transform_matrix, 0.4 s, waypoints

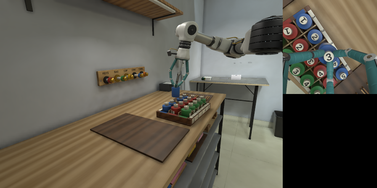R 133 -575 159, 9 -19 -98, -69 -72 7, 17, tips 0 -19 199, 12 6 199, -11 6 198. Base. Camera 691 25 303, -47 -85 -23, -87 49 -5
matrix: 0.713 -0.695 0.094 0.133 -0.673 -0.716 -0.187 -0.575 0.197 0.070 -0.978 0.159; gripper: 0.017; thumb: 0.000 -0.019 0.199; index: 0.012 0.006 0.199; middle: -0.011 0.006 0.198
base: 0.000 0.000 0.000

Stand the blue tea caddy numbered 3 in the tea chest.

matrix: 0.708 -0.701 0.088 0.129 -0.683 -0.711 -0.166 -0.574 0.179 0.057 -0.982 0.129; gripper: 0.001; thumb: 0.000 -0.012 0.197; index: 0.001 0.000 0.195; middle: 0.000 0.002 0.195
